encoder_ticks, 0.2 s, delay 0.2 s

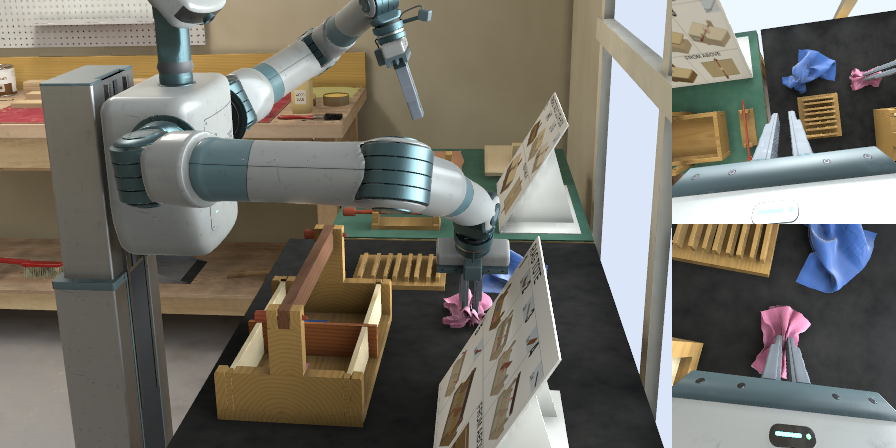R joints 96 21 -116 98 -76 43 -23, 585 32 840, -3 42 -90, 100 3 -2, 8. L joints 113 75 -78 127 102 -103 -125, 462 402 1143, 31 -1 -95, 2 -100 1, 18. Torso joints 669. Base. Camera 597 -1639 1559, -15 94 -31, 99 15 -3
3137,2292,733,3165,1181,2532,1781,8,3336,2904,1164,3498,3208,880,626,18,669,0,0,2048

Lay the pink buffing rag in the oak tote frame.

3182,2294,740,3180,1219,2557,1782,5,3352,2906,1146,3500,3210,885,626,18,670,0,0,2048
